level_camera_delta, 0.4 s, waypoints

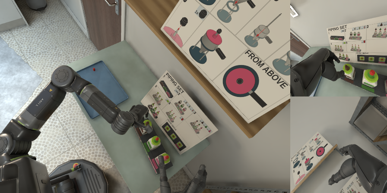R 170 514 44, 21 -11 97, 94 -26 -23, 96, tips 15 -12 123, 21 106 124, 4 106 125, -13 107 122, -28 104 102. L 105 834 281, 29 95 -7, -38 4 -92, 17, tips 15 -24 125, 15 -70 126, 6 -42 71, -10 -40 62, -21 -39 58. Base. Camera 1067, 11 89 44, 99 -13 0

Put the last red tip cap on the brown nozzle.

R500499500500500500500 L404545617502457491500t500499500i500500499m500499503r500500504l501500501 B500500500
